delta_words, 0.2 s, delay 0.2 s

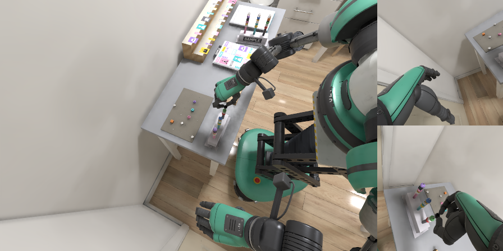R 83 589 330, 0 100 -1, -98 0 -22, 1, tips 18 34 107, 19 56 108, 6 43 68, -10 41 60, -21 41 54. L 42 521 -38, 0 100 0, 98 0 -22, 96, tips 15 12 123, 21 -106 124, 4 -106 125, -13 -107 122, -28 -104 102. Base. Camera 1537, -9 92 39, 100 10 0

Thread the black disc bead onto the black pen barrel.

R down 7 close 1t500503499i500497498m500500500r500500499l500500500 B500500500
